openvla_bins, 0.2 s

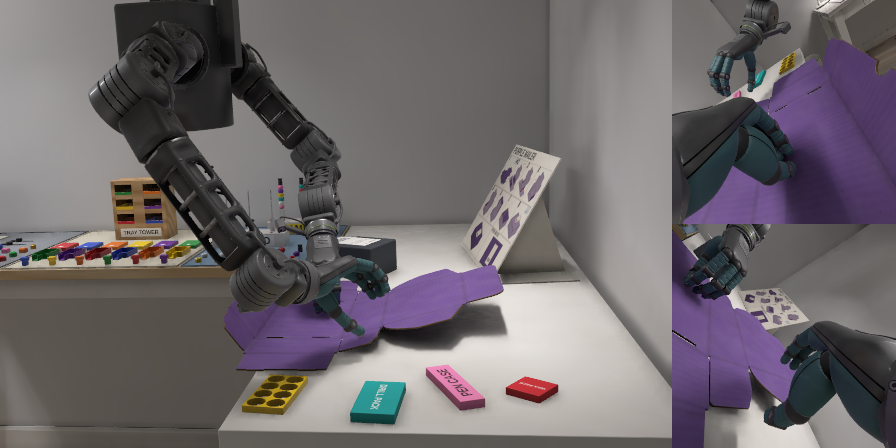R 48 140 1236, 65 66 37, 34 -69 64, 63, tips 15 8 124, 21 86 125, 4 86 125, -12 87 122. L -30 156 1467, 6 100 0, -9 1 100, 9, tips 15 -35 124, 21 -59 126, 4 -60 125, -12 -60 122. Base. Camera 422, -5 -98 -17

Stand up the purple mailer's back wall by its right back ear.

129 128 128 128 127 127 167 128 128 128 128 128 128 128 128 128 128 128 128 128 128 128 128 128 128 50 128 128 128 128 128 128 128 128 128 128 128 128 128 128 128
